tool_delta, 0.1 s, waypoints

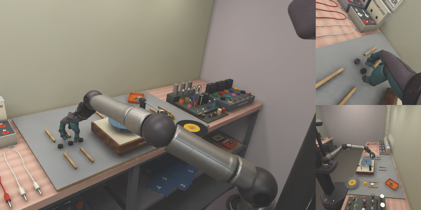R -316 591 874, 0 100 0, -92 0 39, 35, tips 15 22 124, 24 72 125, 6 72 125, -10 40 66, -22 39 60. Base. Camera 637, 4 41 91, 99 -11 0

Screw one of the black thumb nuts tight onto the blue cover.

R500500518499500501475t500513500i500487500m500487500r500500500l500500500
